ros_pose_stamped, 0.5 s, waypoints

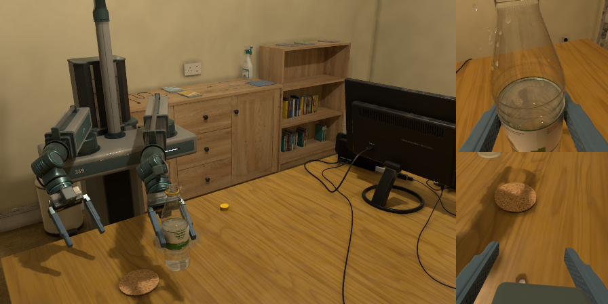R 609 -316 82, 76 14 -64, 19 -98 0, 80. L 853 -162 147, 92 -17 -37, -18 -98 -1, 62. Camera 1592 -515 671, -77 52 -36, 56 83 -1
right_pose: {position: {x: 0.6088, y: -0.3165, z: 0.0818}, orientation: {x: -0.902, y: -0.083, z: -0.423, w: 0.041}}
right_gripper: {position: 0.0800}
left_pose: {position: {x: 0.8535, y: -0.1624, z: 0.1468}, orientation: {x: 0.823, y: -0.078, z: 0.561, w: 0.047}}
left_gripper: {position: 0.0617}

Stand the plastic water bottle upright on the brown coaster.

right_pose: {position: {x: 0.6061, y: -0.3416, z: 0.0822}, orientation: {x: -0.904, y: -0.044, z: -0.424, w: 0.021}}
left_pose: {position: {x: 0.7980, y: -0.2332, z: 0.1469}, orientation: {x: 0.820, y: -0.096, z: 0.561, w: 0.063}}
left_gripper: {position: 0.0580}
